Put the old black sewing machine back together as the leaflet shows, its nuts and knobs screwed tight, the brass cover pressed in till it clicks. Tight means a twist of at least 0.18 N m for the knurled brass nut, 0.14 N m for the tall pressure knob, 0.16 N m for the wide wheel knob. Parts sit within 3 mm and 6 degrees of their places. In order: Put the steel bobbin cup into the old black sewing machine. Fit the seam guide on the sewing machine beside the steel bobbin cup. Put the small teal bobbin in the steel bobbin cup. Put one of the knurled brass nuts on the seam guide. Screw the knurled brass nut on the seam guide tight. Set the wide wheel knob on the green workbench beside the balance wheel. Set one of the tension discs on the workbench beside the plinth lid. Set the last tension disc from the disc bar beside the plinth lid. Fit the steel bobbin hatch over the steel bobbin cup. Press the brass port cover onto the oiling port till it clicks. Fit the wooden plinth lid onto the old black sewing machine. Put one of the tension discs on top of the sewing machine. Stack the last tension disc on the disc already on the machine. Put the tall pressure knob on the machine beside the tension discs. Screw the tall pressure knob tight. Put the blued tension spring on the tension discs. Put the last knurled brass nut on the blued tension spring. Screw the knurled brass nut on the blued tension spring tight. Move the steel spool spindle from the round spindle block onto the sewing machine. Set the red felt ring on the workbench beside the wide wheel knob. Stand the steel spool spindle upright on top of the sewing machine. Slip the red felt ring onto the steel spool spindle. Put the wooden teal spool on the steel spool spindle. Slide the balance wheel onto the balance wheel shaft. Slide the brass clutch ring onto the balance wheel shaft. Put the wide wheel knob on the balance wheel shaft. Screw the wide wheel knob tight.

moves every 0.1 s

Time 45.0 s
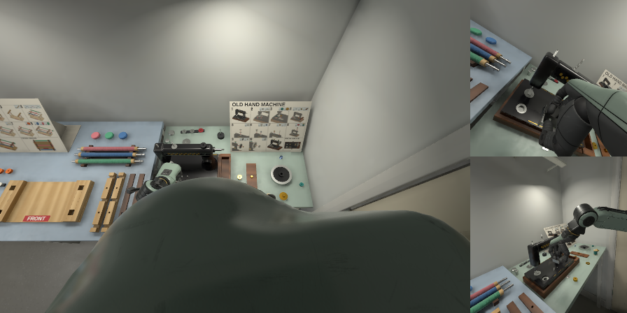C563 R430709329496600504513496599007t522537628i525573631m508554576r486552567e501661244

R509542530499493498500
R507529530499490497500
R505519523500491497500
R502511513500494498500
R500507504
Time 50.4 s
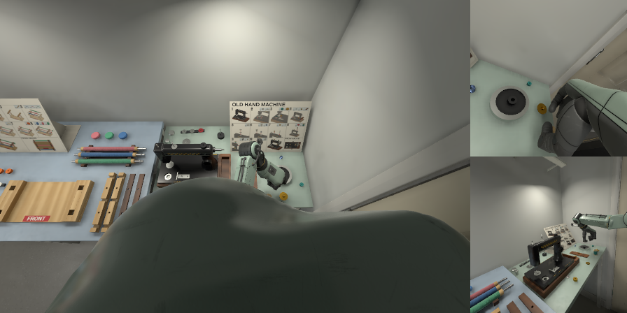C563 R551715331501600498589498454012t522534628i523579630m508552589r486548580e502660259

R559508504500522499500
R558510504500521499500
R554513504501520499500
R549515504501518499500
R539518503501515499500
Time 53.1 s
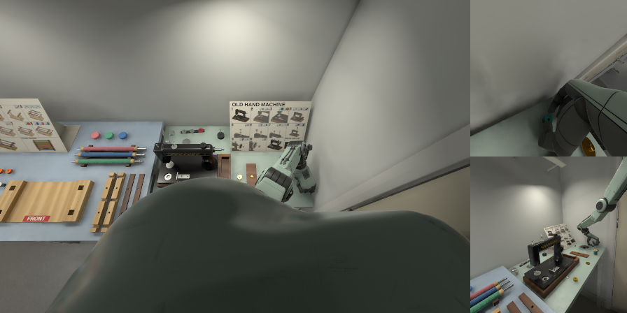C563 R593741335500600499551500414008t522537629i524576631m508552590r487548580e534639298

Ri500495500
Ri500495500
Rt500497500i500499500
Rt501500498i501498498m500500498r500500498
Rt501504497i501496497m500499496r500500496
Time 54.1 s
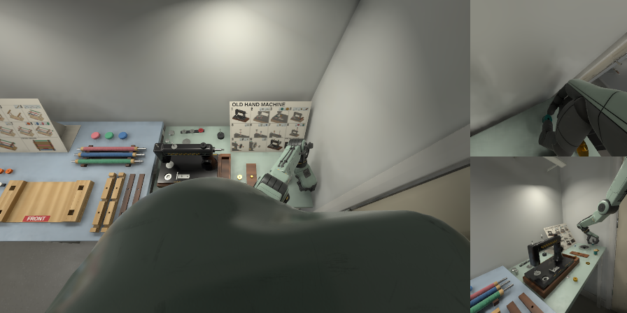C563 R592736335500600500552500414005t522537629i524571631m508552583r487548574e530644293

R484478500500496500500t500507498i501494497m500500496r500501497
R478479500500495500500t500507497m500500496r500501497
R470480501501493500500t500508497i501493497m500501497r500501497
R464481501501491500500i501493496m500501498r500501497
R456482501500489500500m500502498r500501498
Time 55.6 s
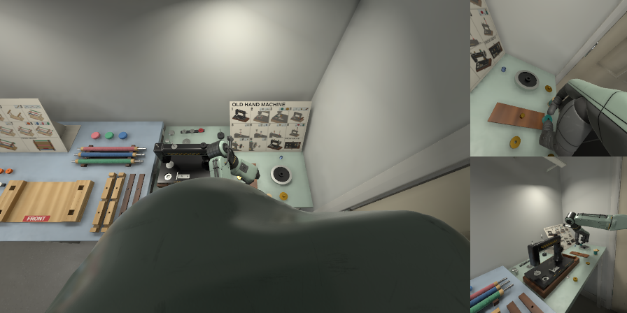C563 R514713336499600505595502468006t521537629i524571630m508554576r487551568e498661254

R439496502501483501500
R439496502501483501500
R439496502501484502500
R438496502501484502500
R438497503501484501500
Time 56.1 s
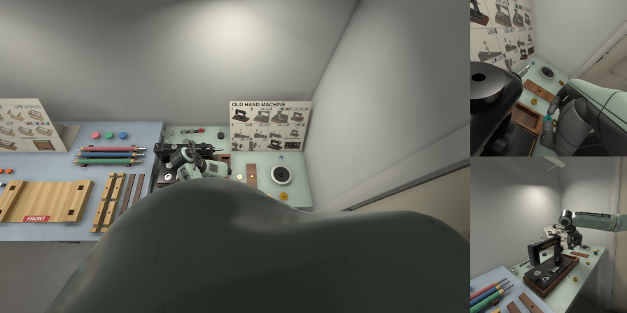C563 R480710336497600507600503499006t521537629i524571630m508554576r487551568e494660254

R438498503500485500500
R438498503499485500500
R438499504499485500500
R438501504499485500500t502508496i501493497
R438504505499484500500
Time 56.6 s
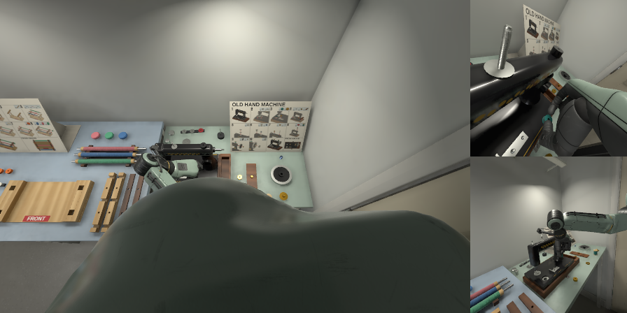C563 R447710337498600505596500527006t522537629i524571631m508554576r487551568e481658262

R438508506498482500500
R441515507498482499500
R447523507498482499500
R460527506497485499500
R475527504498490500500
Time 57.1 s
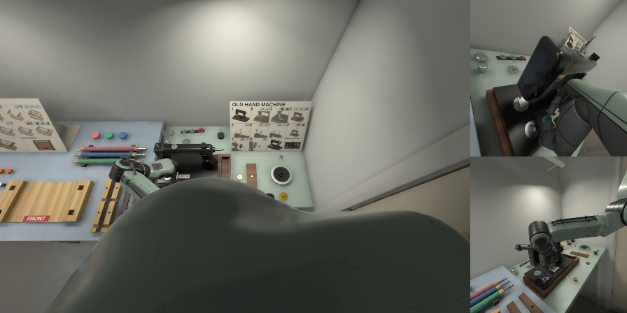C563 R418720341501600501583499555006t522538629i524571631m508554576r487551568e464651270

R488521502499494501500
R496513500
R500506500
Rt501505498i501496498
Rt501504498i501497498m500500501
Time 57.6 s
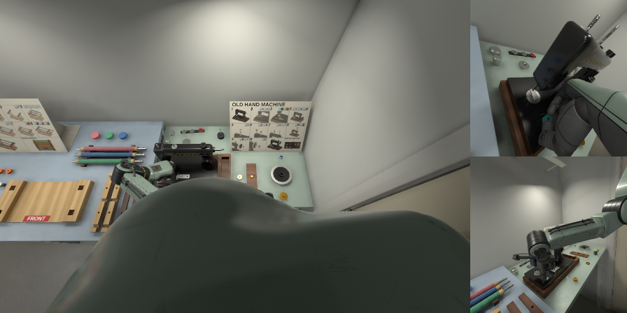C563 R415726341500600500580500559006t522538629i524571631m508554576r487551568e462650271

Rm500500502r500500501
Rt500504498m500499502r500500502
Ri500497499
hold
hold
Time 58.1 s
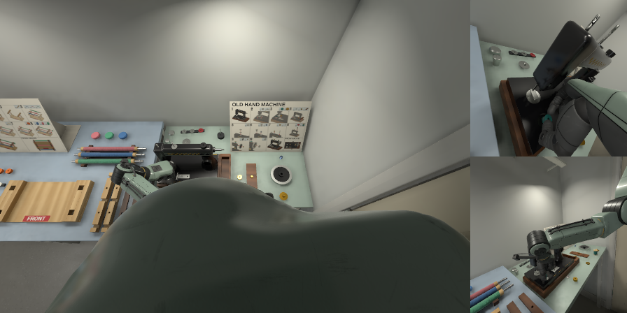C563 R415726341500600500580500559005t522538629i524571631m508553578r487551569e462650271

R499501500500500499500
R499503499498500498500
R500504499497500497500
R500504500
R500504500
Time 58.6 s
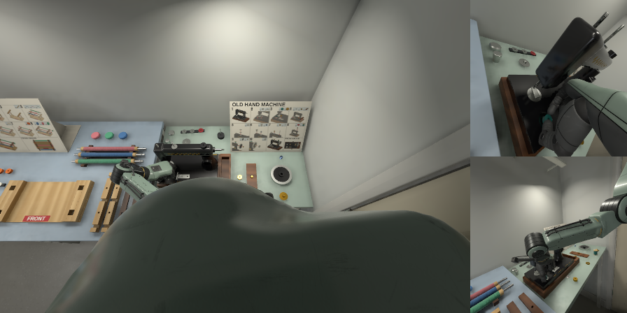C563 R415728341503600497580499560005t522538628i524571631m508553578r487551569e459648273

R500505500
R500505500
hold
hold
hold
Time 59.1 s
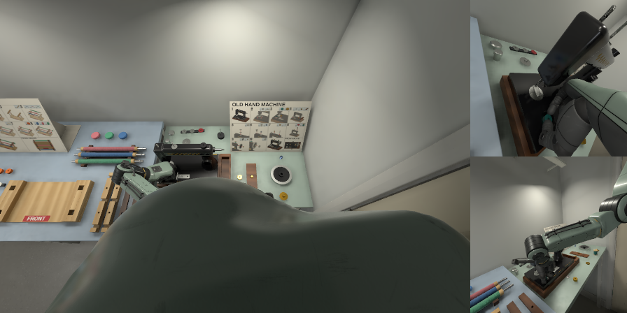C563 R415730341503600497580499560005t522538628i524571631m508553578r487551569e459648273

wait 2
R500500500500501500500t500502500i500497499m500500501
Rt500501500i500499500m500500501
R500499500t500499500i500501500m500500499
R500498500500499500500m500500499
R500491499t500498500i500502500
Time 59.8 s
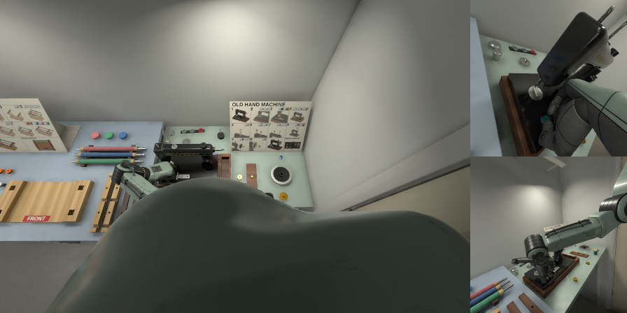C563 R415729341503600497581499559006t522537628i524572631m508553578r487551569e459648273

R502484497500501499500t500498500i499504500m500499505r500498504
R508477489500504497500t500499500m500499508r500499506
R515474480499506495500t500501500i500502499m500499508r500499506
R527484473m500500506r500499506
R537498470499499499500m500501504
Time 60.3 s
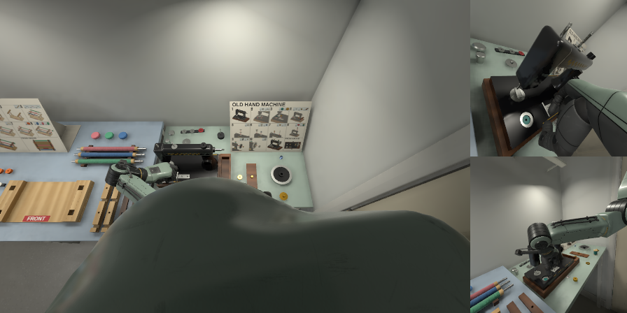C563 R422718333507600497584496555008t522537628i524576630m508552587r487549577e466653267

R541509470499496501500
R541515472501496504500
R540520474502495504500
R539524475502495504500
R530526480502496503500r500500501
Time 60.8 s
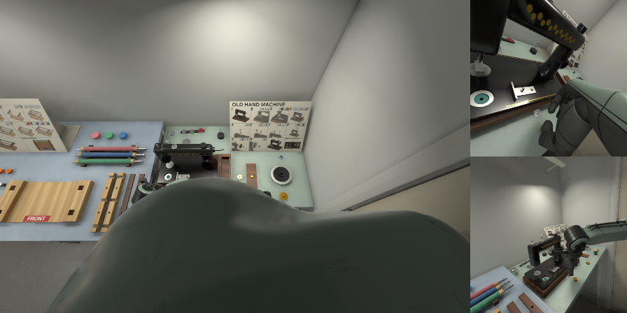C563 R444727318502600499579500562008t522537628i524576630m508553589r487549579e493661249

R517526488501497501500
R507521496
R501513500500500500500
R499506500
hold
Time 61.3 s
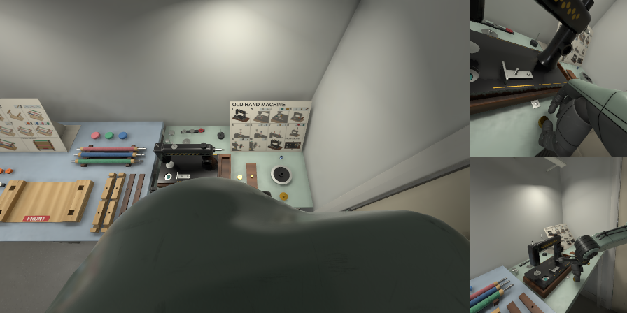C563 R449737315500600500577500564008t522537628i524576630m508553589r487549580e498661246

hold
hold
hold
hold
R500505501t500496500i499504500
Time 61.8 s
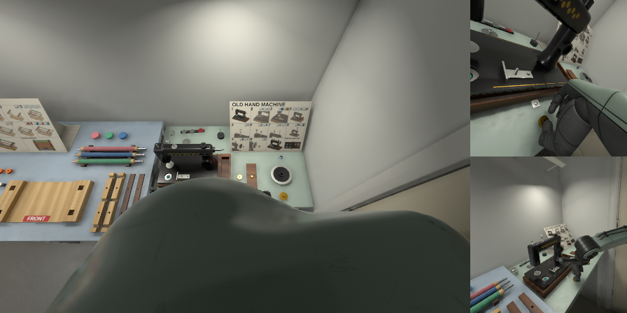C563 R449737315500600500577500564008t522537628i524576630m508553589r487549580e498661246

R500509501t500495500
R500509501
R500507500
R500504500m500500501
hold
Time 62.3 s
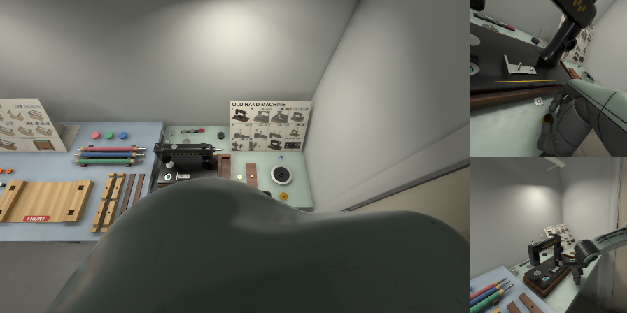C563 R449741315500600500577500564015t522532628i523580630m508553589r487549580e497661247

hold
Rt500501500i500498500
Rt500505500i500495500
hold
Ri501495500
Rt500502500i501495500
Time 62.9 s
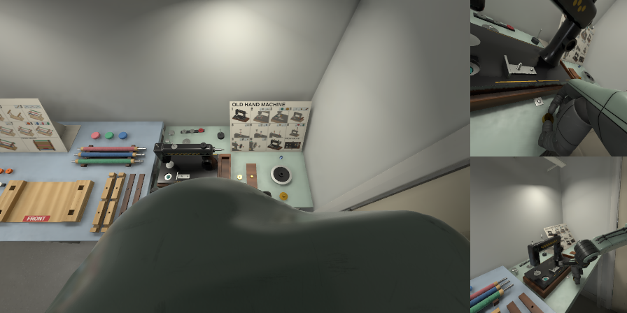C563 R448741315500600500577500564008t522537629i524575631m508553590r487549580e497661247

Rt500498500i500499500
Rt500501498i500497498m500500498r500500498
Rt501505497i501495497m500499496r500500496
R500499500i501494497
R500492500t501507498i501492497m500500496r500500496
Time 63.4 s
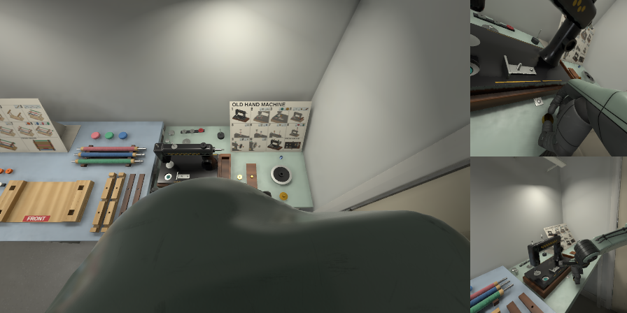C563 R449740315500600500577500564008t522536629i524574630m508552586r487549576e497661247

R499484501499501500500m500500496r500500497
R493473505498505500500m500500496r500500497
R486463511496508499500m500500496r500501497
R479459524495504499500
R475461536497497500500t500508496m500500496r500501497
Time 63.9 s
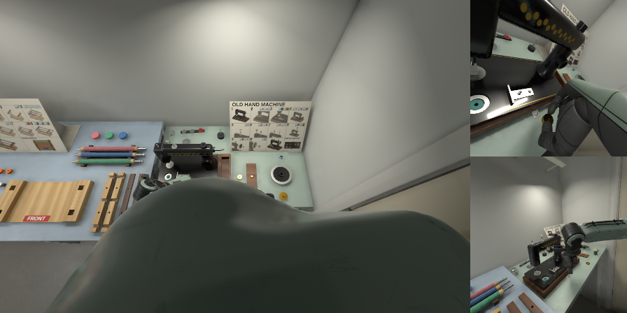C563 R442722323500600495581503559008t522536629i524573631m508552580r487550571e490660252

R476469543500489502500
R480480544503484502500m500501497r500501497
R487496534504483501500
R494509522505485500500
R498512510504491500500
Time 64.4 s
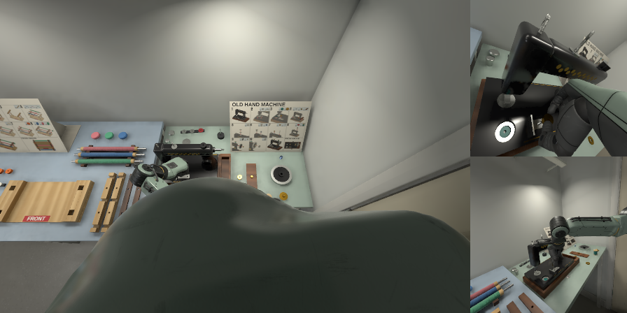C563 R434718340500600499563501578008t522536629i524573631m508553576r487551568e483659259

R500509502
R501505500
hold
hold
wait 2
R500502500
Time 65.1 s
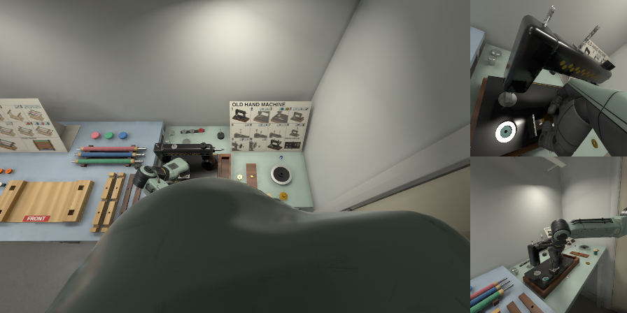C563 R434720341500600500562500579008t522536629i524573631m508553576r487551568e484659258

R499504499501500501500
R499505499
R500505500
R501505500
R500506500
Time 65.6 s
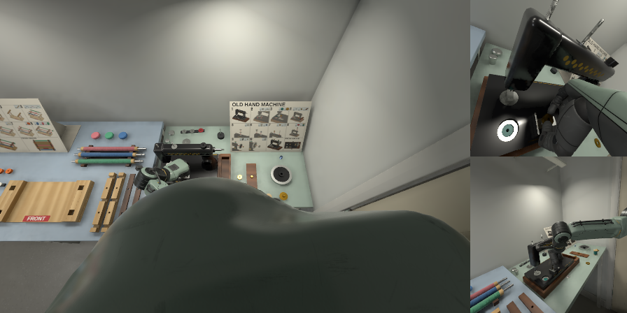C563 R434722341499600501562500579008t522536629i524573631m508553576r487551568e484659258

R500506500
R500505500
R500505500
hold
R500500500
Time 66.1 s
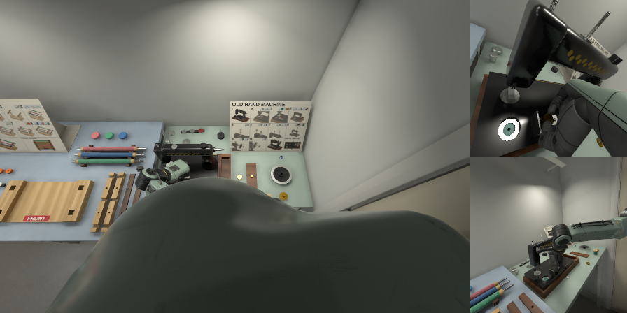C563 R433725341499600501562500579008t522536629i524574631m508553576r487551568e484659258

hold
hold
hold
hold
hold
R500500500500506500500
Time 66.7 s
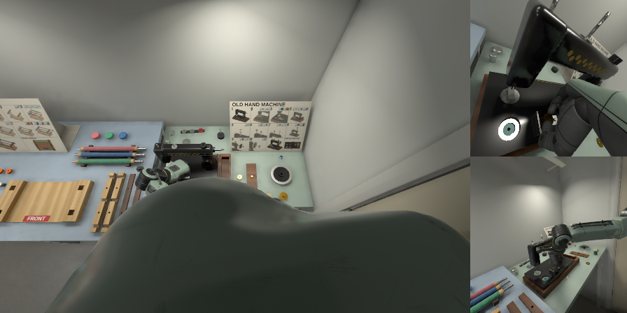C563 R434724341499600501563500578008t522536629i524574631m508553576r487551568e484659258

R500500500500514499500
R500500500499524499500
R500501499499533500500
R500501499499537500500
R501500499499535500500
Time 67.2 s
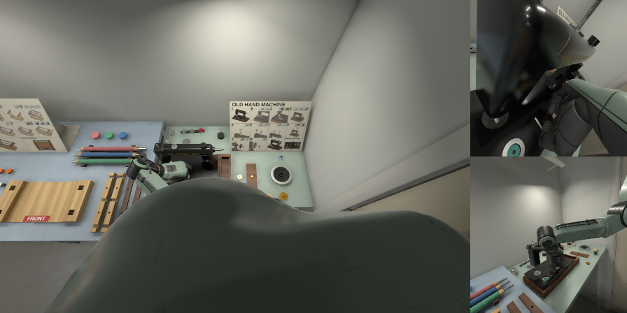C563 R434725341499600501594500533008t521536629i524574631m508553576r487551568e472654268

R501500500500521500500
R500500500500507500500
hold
hold
R500500500499499500500t501506497i501494497r500501499
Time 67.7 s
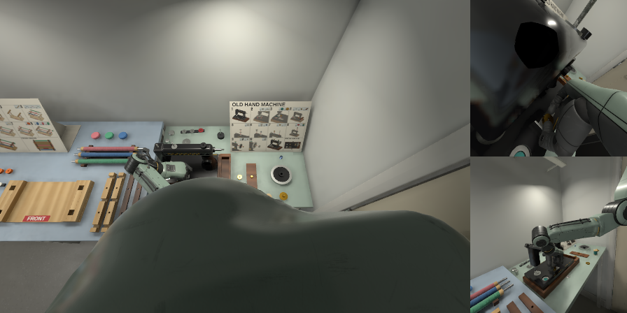C563 R434725341500600501598500521008t521536629i524574631m508553576r487551568e468652273

R500500500499497500500t500502499i500498499r500501500
R501500500500494500500t500499500i500501500r500499500
R501500500501490500500r500499501
R500500500500476500500t500499500i500502500
R500501500500462500500t500498500
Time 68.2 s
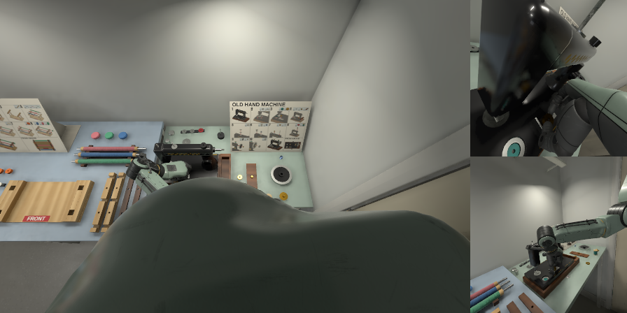C563 R434725340500600500591500541010t521535629i524575631m508553576r487551568e472654268

R501500500501456500500t500497500i500504500m500500501r500500501
R500499500501457500500i499504500m500500502
R500500500501459500500t501500500m500499507r500498506
R500500501501462501500m500499508r500499506
R499500501501465501500m500500508r500499507
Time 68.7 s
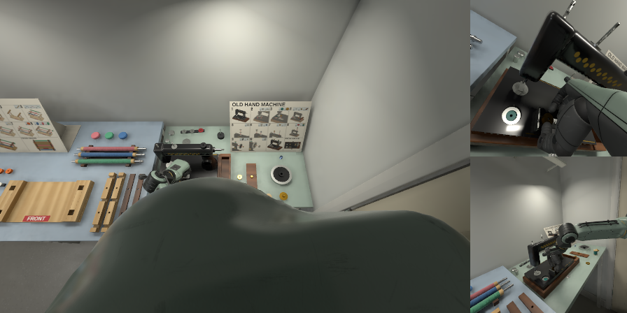C563 R434725341500600500529500596014t522533629i523579631m508552584r487549574e490660253

R499500500501467501500m500500506r500499505
R500500500501471501500r500499504
R500499500501473501500
R500499500500474500500
R500500501500482500500
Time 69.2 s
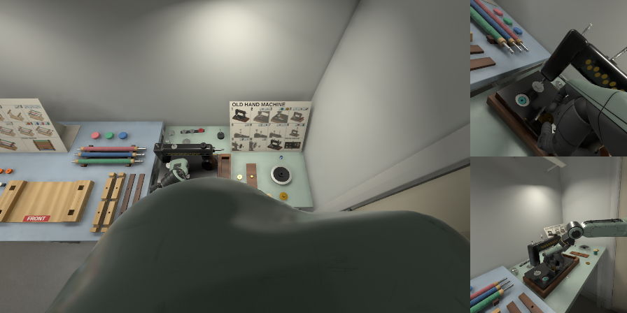C563 R433725341501600500476500597013t522533629i523579631m508552589r487548579e498661246

R500500501501493501500m500500501
hold
hold
R500500500499501500500t500501500i500499500
Rt500504500i501495500
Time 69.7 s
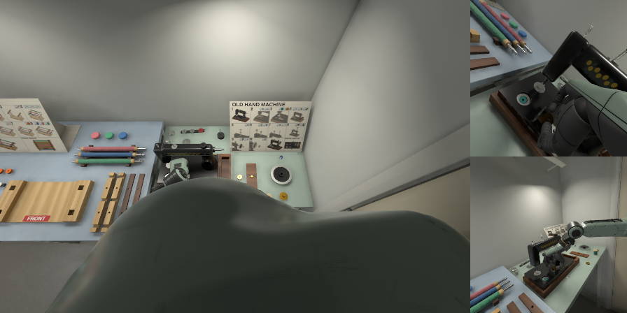C563 R433725341500600500474500597012t522534629i523579631m508552590r487548579e499661246

R500500500499502500500t500505500i501494500
R500500500500504500500i501494500
R500500500500506500500t500498500i501494500
R500501500500509500500t500500498i500497498m500500499
R500501500500517500500t501503497i501495496m500500497r500501497
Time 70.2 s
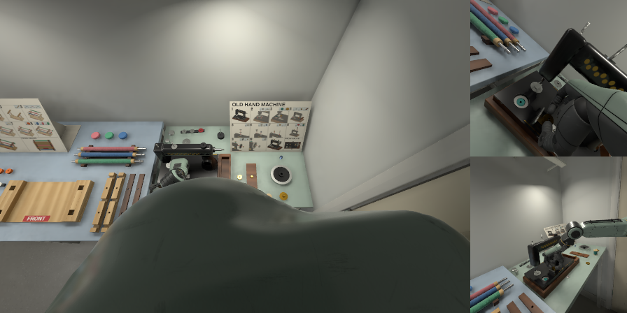C563 R433725341499600500487500599008t522535628i524573631m508552589r487548579e498661246

R501501499500524500500t501506497i501494495m500499496r500500496
R501500499500527500500i501493497m500500496
R500500500500529499500m500500496r500500497
R500500500499532499500m500500496r500500497
R500500500499535500500m500500496r500500497
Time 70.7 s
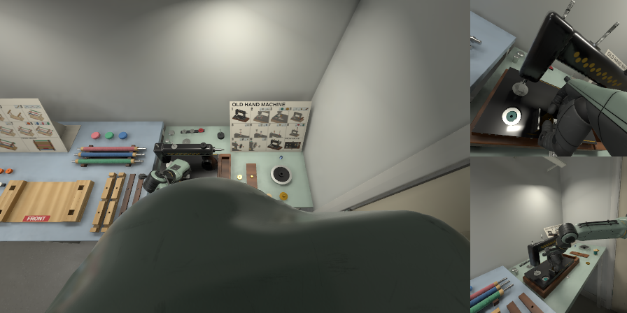C563 R433725341499600500542501591007t523536628i524574631m508552582r487549573e490660253

R500500499500538500500t500505498m500500496r500501497
R500500499500541499500i501493496m500500496r500501497
R500501499499543499500
R500501499499544500500m500501498r500501497
R501500499499539500500
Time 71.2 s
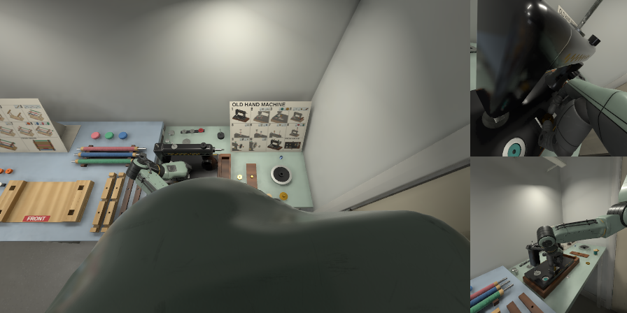C563 R434725340499600500594501533008t522536628i524574631m508553577r487550569e472654268

R501500499499522499500m500502498r500501498
hold
hold
R501500500500498500500i501493497r500501500
R500500500500497500500t500502499i501497499
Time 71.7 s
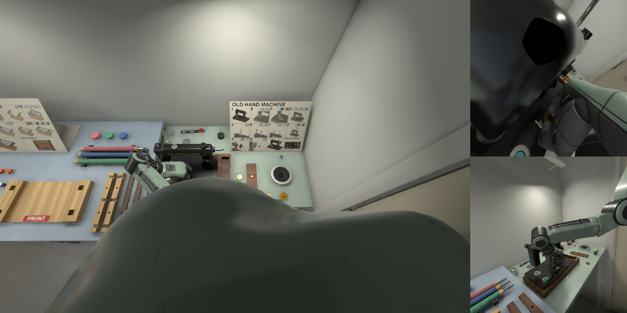C563 R434725340500600500598500522009t523536628i524574631m508554576r487551567e467652273

R500500500500494500500t499500500i500501500r500499500
R500500500500489501500t500499500r500499500
R500500500500475501500i500502500
R500500500500461500500t500498500
R500500500500457500500t500497500i500502500
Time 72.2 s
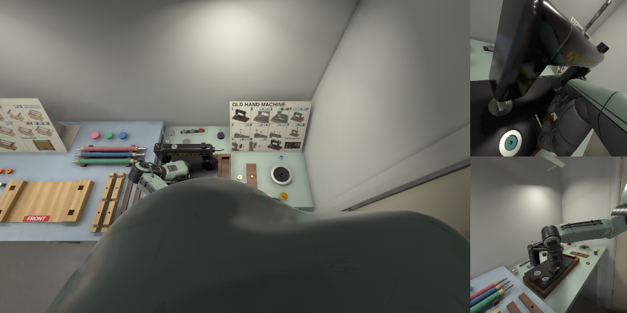C563 R434725340500600499583501556011t523535628i524576631m508554576r487550567e476656265

R500500501501457501500i499503500
R500500501501459501500t500499500i499504500m500499505r500499504
R500500500501462501500t500501500m500499507r500499506
R499500500501464501500i500501499m500500507r500498509
R500499500501467501500m500500507r500499507
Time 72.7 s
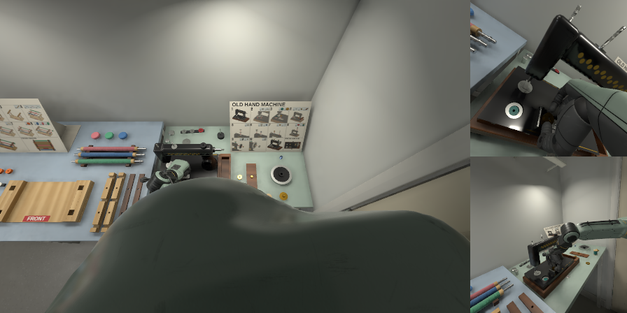C563 R433725341501600499523501597014t523533628i523580631m508553582r487549574e492660251

R500499501501470501500m499499506r500500505
R499500501501473501500m499499505
R499500501501474501500
R500499500501482501500r500500501
hold
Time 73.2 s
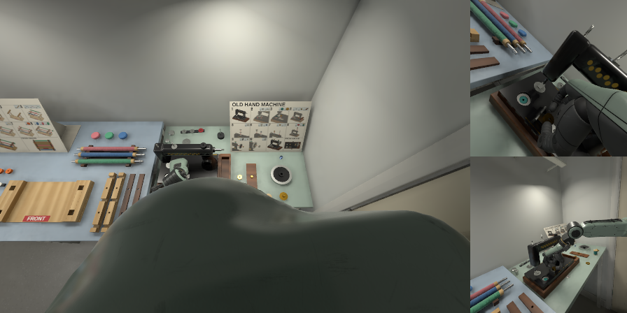C563 R433725341500600500474500596013t523534628i523580630m507552589r487549579e499661246

R500500500500499501500
hold
R500500500500500500500
hold
R501500501t499504500i500496500
R501500501500501500500t500504500
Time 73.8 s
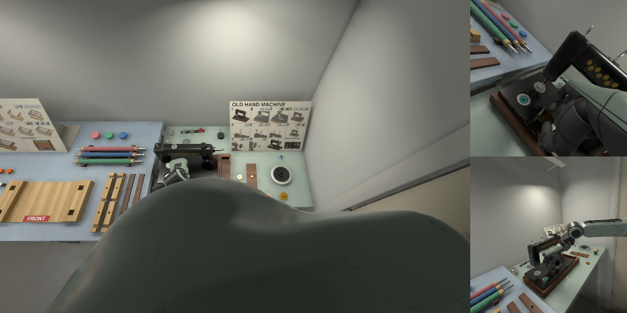C563 R433725341500600500474500596010t522536628i523578630m507552589r487549580e499661246

R500500500500502499500t500504500i501495500
R500500500500503499500t500498500i500495500
R500500501500505500500t500497500i500495500
R500500500500507500500t500499500i500499500
R500500499500514500500t500503499i500498499m500500499r500500499
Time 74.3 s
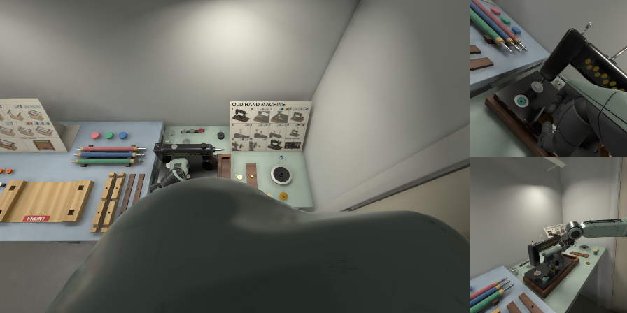C563 R433725341500600500484500599009t522535629i524574631m507552589r487549580e498661246

R501500499500522500500t501506498i501495497m501500496r500500496
R501500500500526500500t501506497i501494496
R500500500500528500500t500507497i501492496m500500496r500500496
R500500500500532500500m500500496r500500497
R500500500500535500500m500500496r500500497
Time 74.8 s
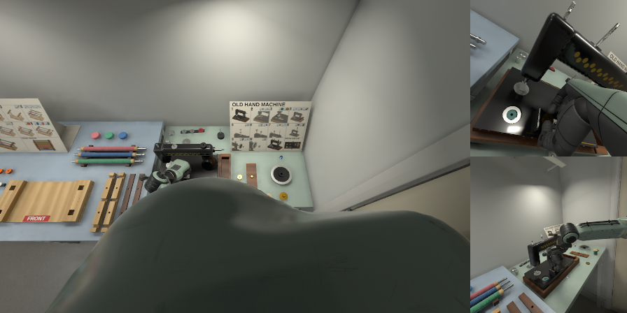C563 R434725341499600500538500592008t523536628i524574631m508552583r487549574e491660252

R500500500499538499500m500500496r500501497
R500500500499540499500
R500500500500542500500m500500496r500501497
R500500500500544500500
R501500500499543499500m500501497r500501497
